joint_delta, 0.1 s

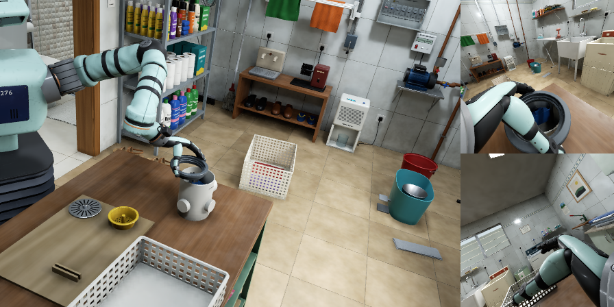R joints 23 48 17 122 -109 43 -133, 519 -246 277, 30 95 -6, 91 -27 30, 81, tips 13 -10 103, 18 89 104, 3 90 105. L joints 124 69 -119 98 -144 109 -45, 600 388 166, 55 19 -82, 32 -95 -1, 81, tips 14 20 98, 18 -97 100, 3 -95 102. Torso joints 184. Base. Camera 1340 -186 726, -63 62 -47, 62 76 16

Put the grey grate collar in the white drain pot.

R500500500500501500499500 L482527495487489466496500t499492503i500511504m501506502 B500500500
